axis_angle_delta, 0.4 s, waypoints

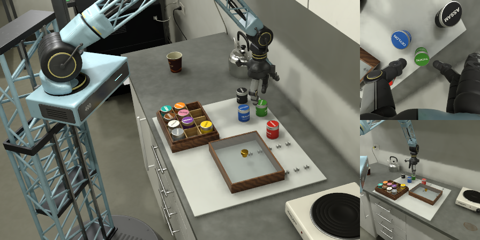R 592 541 115, -1 3 -100, 10 99 2, 67, tips 0 -46 175, 30 118 163, 0 44 178, -30 125 157. Base. Camera 1079 -1110 1204, -39 72 -57, 91 41 -10

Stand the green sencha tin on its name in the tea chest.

position: 0.9 0.8 -0.6; rotation: 0.70 -0.72 0.00 0.5; gripper: 6.8; thumb: 0.0 0.0 0.0; index: 0.0 0.7 -0.6; middle: 0.0 0.1 0.0; ring: 0.0 0.0 0.0
